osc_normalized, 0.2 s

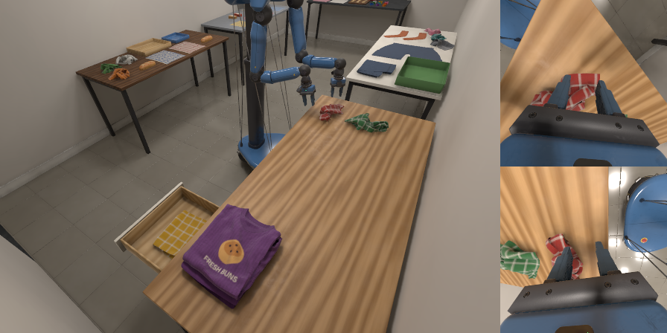R 402 -141 911, 26 1 -96, -96 -3 -26, 44. L 502 124 880, 7 0 -100, 85 52 6, 48. Base. Camera 932 -1645 1798, -42 60 -68, 84 54 -4

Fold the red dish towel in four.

[0.000, 0.000, 0.000, 0.000, 0.000, 0.000, 0.06, 0.105, -0.001, -0.148, -0.007, 0.067, 0.148, -0.09, 0.000, 0.000, 0.000]
